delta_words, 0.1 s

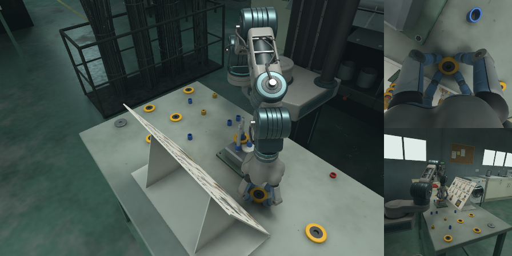R 152 635 439, 0 100 0, 47 0 -88, 47, tips 0 -32 157, 34 0 157, 0 34 157, -33 0 157. Base. Camera 1503, -4 65 76, 100 6 0

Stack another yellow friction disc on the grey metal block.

R right 1 up 2 tipaway 0 close 15t500504499i497500499m500494499r505500498 B500500500
